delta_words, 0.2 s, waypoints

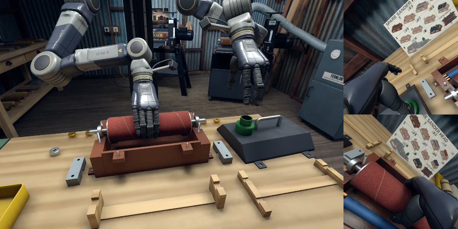R -63 308 480, -2 100 -1, 23 0 -97, 66, tips 16 9 125, 21 90 126, 4 89 126, -12 90 121, -28 99 105. L 190 188 471, 0 100 0, -18 0 98, 96, tips 15 9 124, 24 -101 126, 6 -102 125, -10 -40 66, -21 -39 59. Base. Camera 397, 0 48 88, 100 0 0

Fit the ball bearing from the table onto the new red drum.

R left 1 down 7 tipaway 0 close 15t502550484i500479500m501479496r501491500l500500500 L away 1 close 1t500500499i500498500m500500500r500500500l500500500
